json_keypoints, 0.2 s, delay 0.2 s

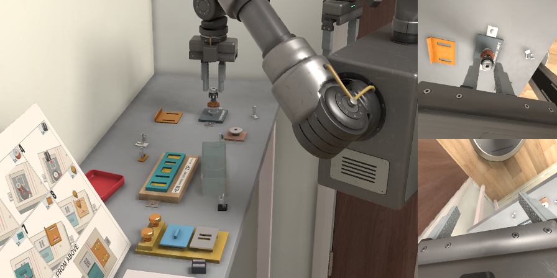R 273 -160 1051, 0 0 -100, 0 100 0, 110. L 534 -18 943, 0 0 -100, -90 -43 0, 27. Base. Camera -438 1256 1562, 55 -71 -43, -79 -61 -1
{"right": {"points": [272.8, -160.6, 1171.5, 273.0, -225.3, 1051.3, 272.9, -95.3, 1051.7]}, "left": {"points": [534.1, -18.2, 1063.4, 513.3, -27.8, 943.3, 555.6, -7.7, 943.5]}, "base": [0.0, 0.0, 0.000]}

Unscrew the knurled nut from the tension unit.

{"right": {"points": [272.9, -160.5, 1171.3, 273.0, -225.2, 1051.2, 272.9, -95.2, 1051.5]}, "left": {"points": [535.4, -18.4, 1063.5, 514.0, -7.6, 943.6, 555.9, -28.5, 943.4]}, "base": [0.1, 0.0, 0.000]}
